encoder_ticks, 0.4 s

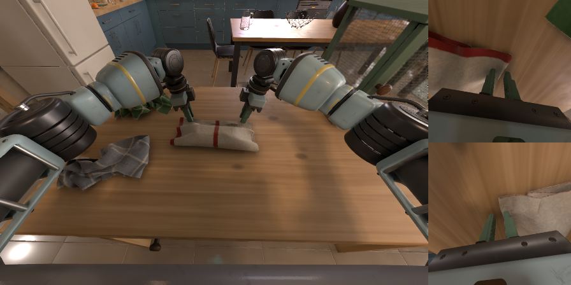R joints 117 18 -75 58 87 -89 -51, 666 -115 822, 0 22 -98, -100 0 0, 19. L joints 118 13 -77 52 87 -89 -53, 673 97 820, 0 -19 -98, 100 0 0, 20. Torso joints 296. Base. Head 0 50. Camera 225 0 1192, 64 0 -77, 0 -100 0
3378,2250,1190,2702,3040,1039,1463,19,3392,2198,1170,2635,3040,1040,1451,20,296,0,0,2048,2050,2616

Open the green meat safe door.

3383,2234,1192,2668,3025,1056,1439,19,3394,2190,1173,2613,3029,1057,1432,20,296,0,0,2048,2050,2616
